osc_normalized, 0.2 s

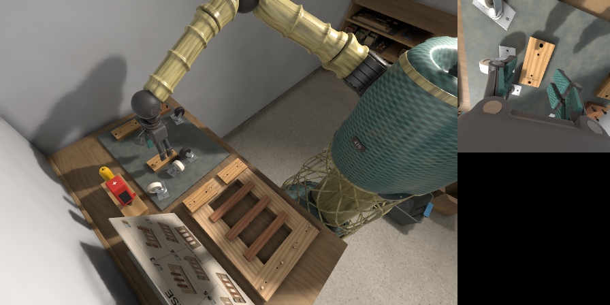R 861 -281 954, 1 0 -100, 45 -89 0, 70. Base. Camera 821 259 1652, -25 -52 -81, -94 33 8

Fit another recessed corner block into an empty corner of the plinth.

[0.002, -0.003, -0.059, 0.000, 0.000, 0.000, -0.23, 0.000, 0.000, 0.000]
